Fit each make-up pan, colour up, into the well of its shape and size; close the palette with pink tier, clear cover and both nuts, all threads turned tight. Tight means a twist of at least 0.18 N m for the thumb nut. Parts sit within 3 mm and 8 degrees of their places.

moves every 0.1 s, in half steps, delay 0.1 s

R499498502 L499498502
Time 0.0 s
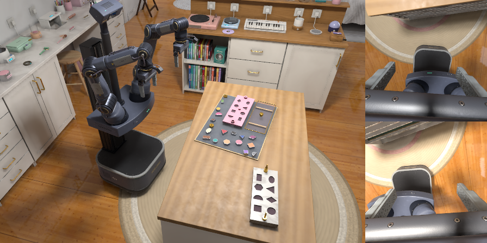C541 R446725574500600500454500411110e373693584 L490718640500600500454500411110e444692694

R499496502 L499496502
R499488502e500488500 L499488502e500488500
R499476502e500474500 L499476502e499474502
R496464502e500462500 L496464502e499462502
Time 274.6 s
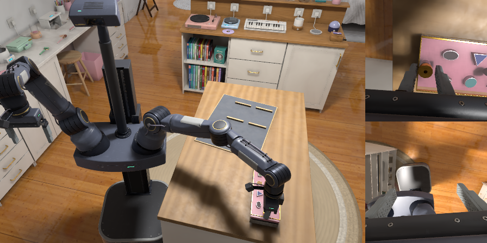C541 R362679431500600500400500498110e335647500 L574760409500600500501500600032e532711474

L498498503498390499500
L498496503498388499500
L497496501500388500500
L499498502500388500500
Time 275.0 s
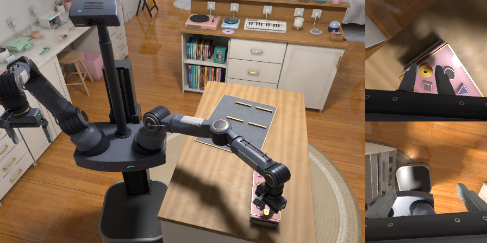C541 R362679431500600500400500498110e335647500 L574760409500600500421500562032e532710475

L497498501500388500500e494492499
L498496503500390500500
L496496502500390500500
L496498502500390500500
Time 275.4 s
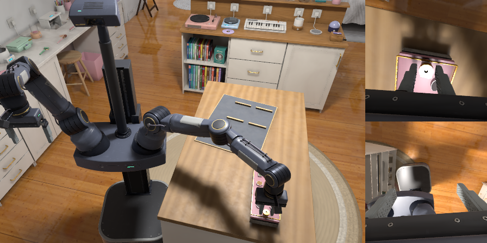C541 R361679431500600500400500498110e335647500 L574760409500600500400500495032e532709475

L499498502498388499500
L499498502498390499500
L498498503500390500500
L496498502500388500500
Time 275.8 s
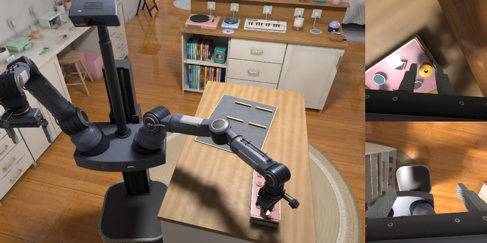C541 R362679431500600500400500498110e335647500 L574760409500600500445500417032e532709475

L496498502500390500500
L498496503500394500500
L499496502498412499500
L499498502498436499468
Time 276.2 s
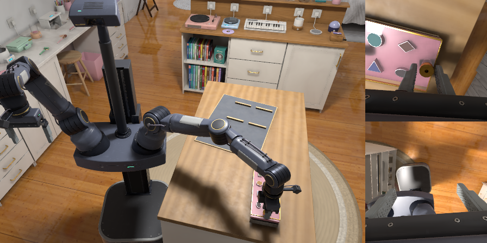C541 R362679431500600500400500498110e335647500 L574760409500600500515500401032e532708475

L498498503500460500500
L498498503500480500500
L499498502500492500500
hold
